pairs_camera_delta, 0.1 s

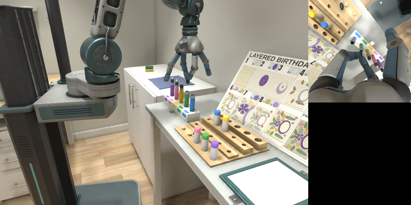R 141 -112 839, 3 93 38, -34 -34 88, 0, tips 0 -9 157, 98 0 155, 0 11 157, -98 0 156. Base. Camera 406, -3 -92 -38

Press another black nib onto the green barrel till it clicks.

position x=-2 y=+2 z=+13 rotation rx=+0.3 ry=-0.1 rz=+0.1 grip=-1 thumb thumb_x=+0 thumb_y=+5 thumb_z=-3 index index_x=+0 index_y=+0 index_z=+0 middle middle_x=+0 middle_y=-12 middle_z=-6 ring ring_x=+0 ring_y=+0 ring_z=+0 | base forward=+0 left=+0 turn_left=+0.0
